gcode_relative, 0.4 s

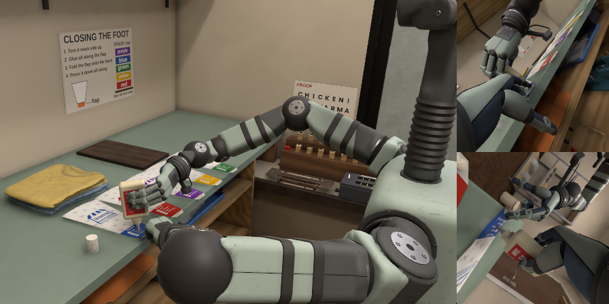R 625 84 880, 72 63 -30, -66 75 2, 23, tips 12 18 105, 17 54 106, 3 53 106, -10 53 103. L 553 95 790, 43 -26 -87, -73 46 -50, 60, tips 12 10 103, 12 -88 104, 5 -37 63, -9 -34 55. Base. Camera 77 784 1331, 39 -85 -35, -90 -43 4

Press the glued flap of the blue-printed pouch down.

T1 G91 G1 X0.0 Y0.4 Z0.0 A0.0 B0.0 C0.0 S8.1
T2 G91 G1 X0.3 Y3.4 Z-8.5 A0.0 B0.0 C0.0 S60.2
